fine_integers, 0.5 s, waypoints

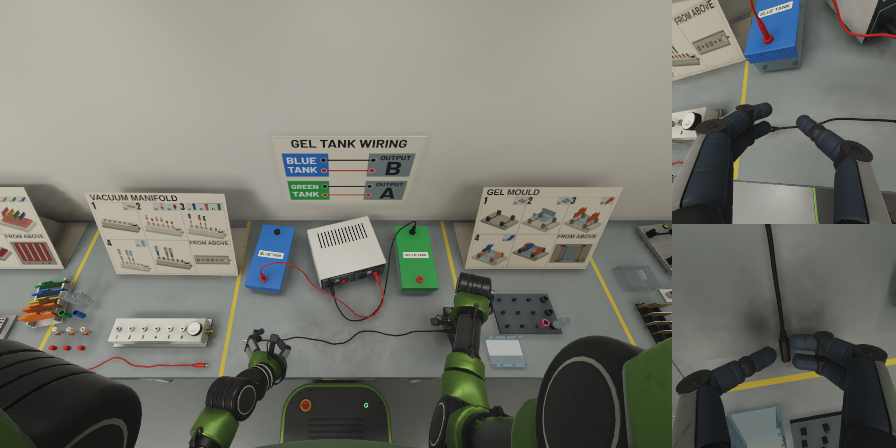R 328 -347 865, 10 -1 -100, 99 -2 10, 14, tips 0 -16 128, 12 14 130, -12 15 130. L 286 185 963, 70 21 -68, -9 -92 -37, 27, tips 0 23 145, 12 -21 147, -12 -22 147. Base. Head 0 57. Camera 101 -1 1828, 54 0 -84, 0 -100 0
32817,-34650,86497,21921,21402,968,1365,0,-1614,12791,1152,1416,13042,-1151,1507,13050,28581,18482,96315,-26010,3188,-10397,2684,0,2250,14547,1151,-2129,14672,-1151,-2160,14668,0,0,0,-2,10005

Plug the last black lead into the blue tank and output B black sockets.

32595,-34537,89079,21998,21171,1359,2094,0,-1893,12885,1151,1891,13032,-1152,1853,13046,28527,18508,96316,-26009,3186,-10407,2683,0,2226,14540,1152,-2105,14664,-1152,-2198,14667,0,7,-1,10,10005
